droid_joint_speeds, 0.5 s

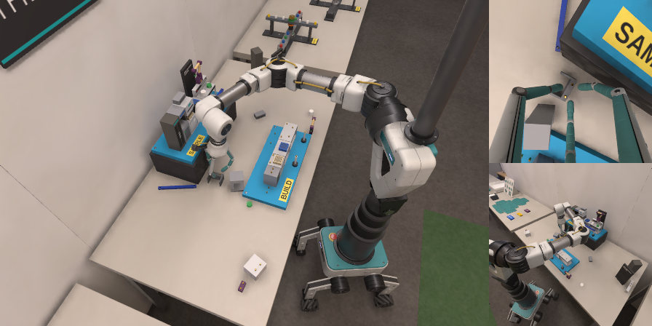R joints 90 39 -81 85 -103 93 -24, 634 -165 51, 13 -6 -99, -36 -93 1, 36, tips 0 -25 199, 21 12 199, -21 12 199. Torso joints 278. Base. Camera 523 585 1084, 0 -60 -80, -100 5 -3

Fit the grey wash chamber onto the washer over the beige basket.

[-0.05, 0.01, -0.01, 0.01, -0.03, -0.06, 0.01, 0.79, 0.000, 0.000, 0.000, 0.000, 0.000, 0.000, 0.000, 0.000, 0.000, 0.000, 0.000, 0.000, 0.000]
